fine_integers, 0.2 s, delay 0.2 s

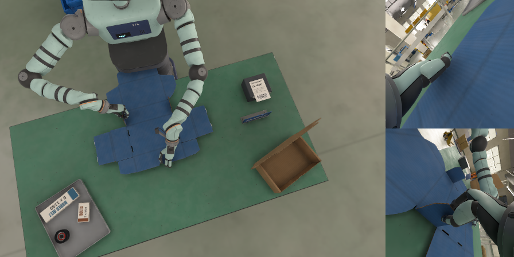R 459 -129 68, 28 7 -96, 2 100 8, 2, tips 11 28 104, 18 41 105, 2 44 106. L 704 52 2, 9 -9 -99, -96 25 -11, 0, tips 46 -76 57, 19 -68 88, 4 -71 94. Base. Camera 891 132 1259, -24 5 -97, 21 98 0
45922,-12949,6808,414,28607,1047,209,1125,2781,10426,1751,4062,10493,210,4438,10553,70407,5158,246,-19103,24684,-1946,0,4593,-7632,5725,1925,-6776,8796,410,-7059,9362,0,0,0

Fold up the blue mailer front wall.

45845,-12976,6855,413,28611,1037,3913,1267,1036,10418,1757,6580,10542,321,6434,10543,70405,5168,250,-19081,24682,-1941,0,4573,-7625,5738,1949,-6752,8822,415,-7124,9424,2,9,-1
